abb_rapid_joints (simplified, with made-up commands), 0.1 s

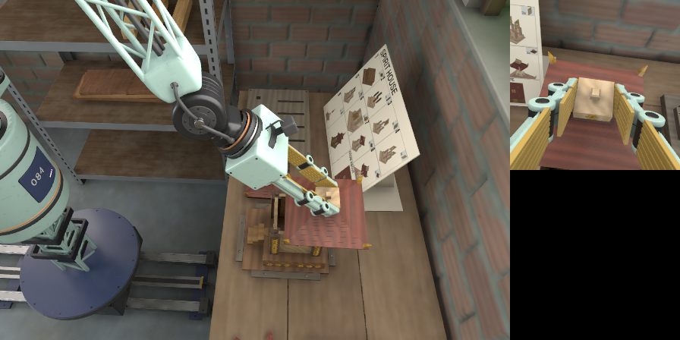R joints 13 37 117 -27 -18 17, 922 -157 280, 69 -1 -72, -2 -100 0, 49. Torso joints 202. Camera 812 -578 941, -5 59 -81, 100 6 -2
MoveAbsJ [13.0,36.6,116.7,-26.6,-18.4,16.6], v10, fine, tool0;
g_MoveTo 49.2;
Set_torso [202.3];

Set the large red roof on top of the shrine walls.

MoveAbsJ [12.5,34.8,122.0,-24.6,-20.9,14.3], v300, fine, tool0;
g_MoveTo 39.5;
